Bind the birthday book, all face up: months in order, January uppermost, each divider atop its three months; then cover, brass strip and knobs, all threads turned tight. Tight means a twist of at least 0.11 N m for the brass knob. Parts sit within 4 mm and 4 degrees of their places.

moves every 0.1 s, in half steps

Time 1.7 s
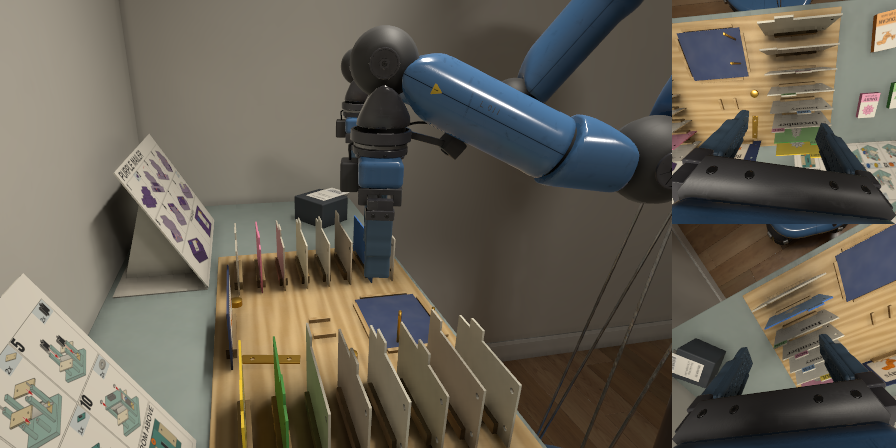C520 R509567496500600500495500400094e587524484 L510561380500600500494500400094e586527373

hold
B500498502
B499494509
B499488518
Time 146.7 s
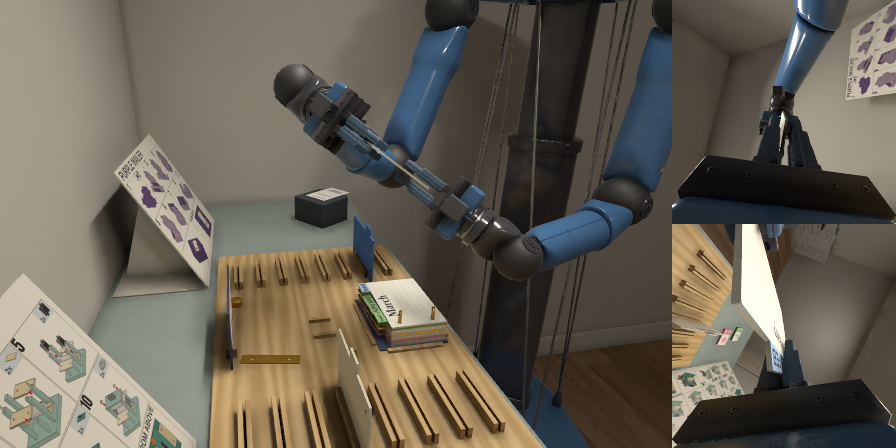C520 R513533410556531423559420511006e530560498 L526546436423448537441580489016e637567459

hold
hold
hold
hold
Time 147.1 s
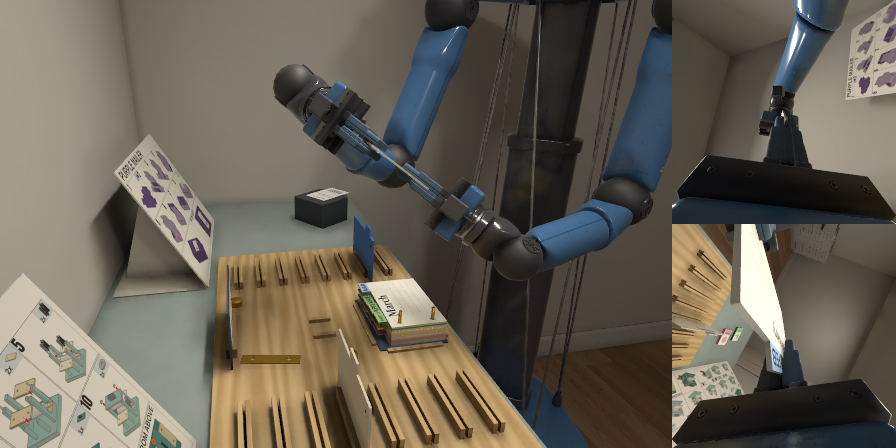C520 R513533410556531423559420511006e530560498 L525546436423448537441580489002e637567459

hold
hold
R500500500500500500522
hold
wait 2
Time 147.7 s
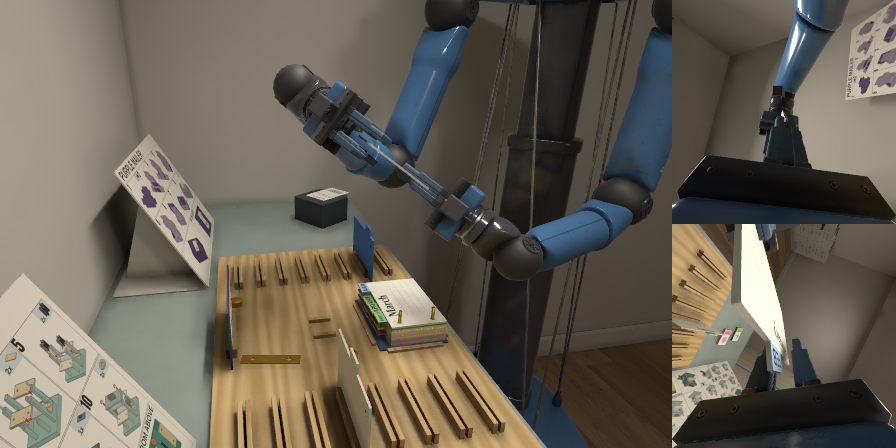C520 R513534410556531423559420511028e530560498 L525546436423448537441580489002e637567459

hold
hold
R493492505 L508504500
R478482508 L523516499
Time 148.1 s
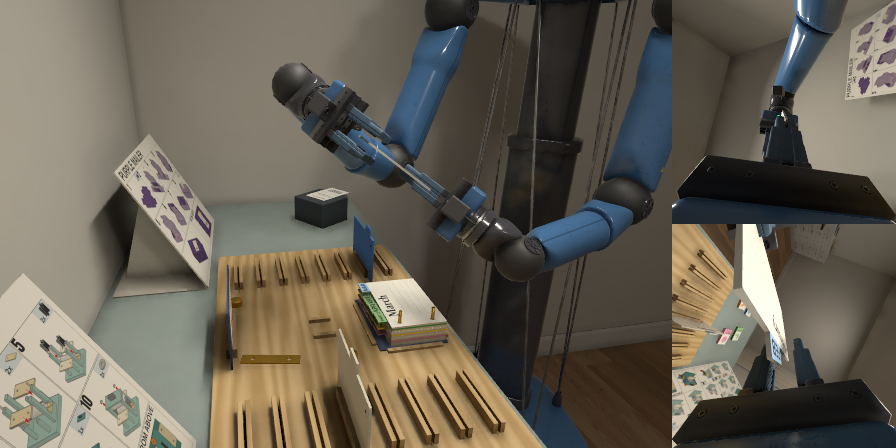C520 R512532410556531424559420511028e529560498 L527547436423448537441580489002e637567459

R468480507501498504500 L531528500503500497500
R468488505499498512500 L532538505504498493500
R476498499500498520500 L524546511507494487500
R487512493500498529500 L513550517511492480500
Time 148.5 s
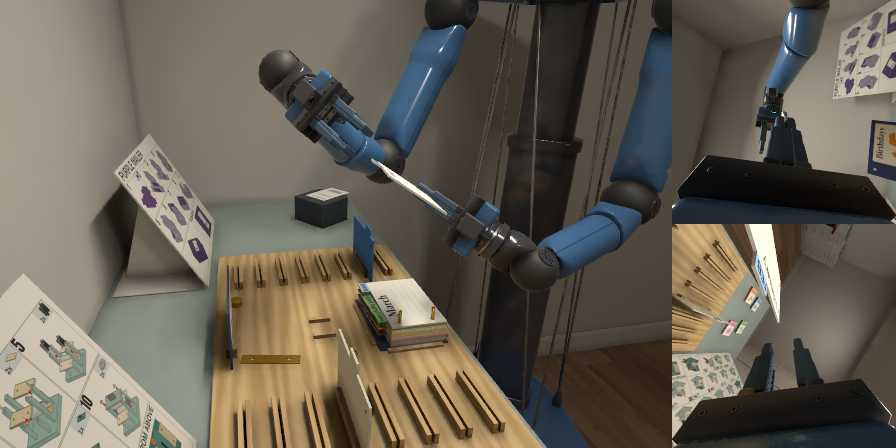C520 R505531411554537424568427512028e524557495 L532557438418453533448585491002e644569463

R495522487499496533500 L504552521514492474500
R498532483501496533500 L501554523514492474500
R498544473501496535500 L501556525514490474500
R496560462499496535500 L499556524514490472500
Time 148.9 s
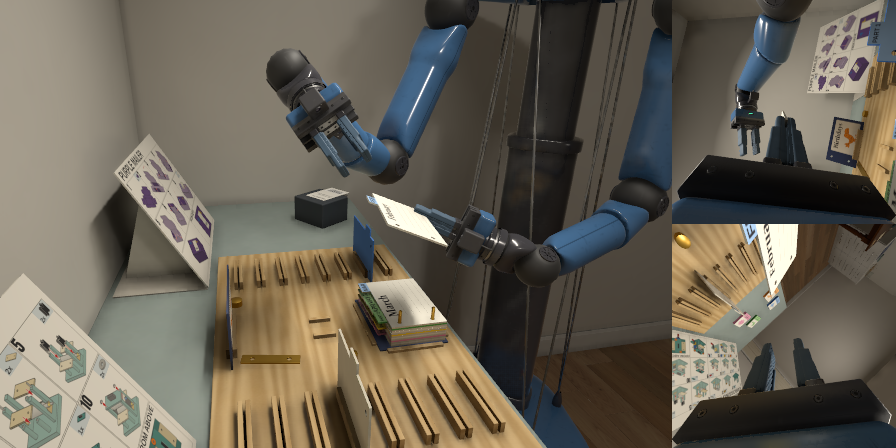C520 R504539406545550426584447515028e525557493 L533569443408468522467594498002e652570469

R494572454499496535500 L501556523516492473500
R493578449501498535500 L503556523514492474500
R493580445501498535500 L503556523514490474500
R493580445499496533500 L501556523514490474500
